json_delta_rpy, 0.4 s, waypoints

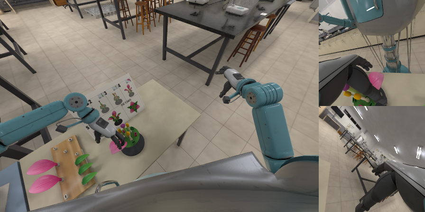R 442 -400 1146, 47 -9 -88, 87 -15 48, 96, tips 15 -12 123, 21 106 124, 4 106 125. L 316 160 1022, -22 17 -96, 41 91 7, 90, tips 15 5 125, 21 -100 125, 4 -99 126. Base. Head -13 53. Camera 95 -17 1538, 58 -13 -80, -23 -97 0

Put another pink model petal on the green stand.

{"right": {"position": {"x": -0.2, "y": 0.4, "z": 0.2}, "rotation": {"roll": -0.1, "pitch": 0.0, "yaw": 0.0}, "index": {"index_x": 0.0, "index_y": -0.1, "index_z": 0.0}}, "left": {"position": {"x": 13.4, "y": 80.2, "z": -4.1}, "rotation": {"roll": 3.1, "pitch": -7.7, "yaw": 32.7}, "thumb": {"thumb_x": 0.1, "thumb_y": 0.6, "thumb_z": -0.2}, "index": {"index_x": -0.1, "index_y": 0.1, "index_z": 0.0}, "middle": {"middle_x": 0.1, "middle_y": -0.2, "middle_z": 0.0}}, "base": {"forward": -0.1, "left": 0.1, "turn_left": 0.0}}
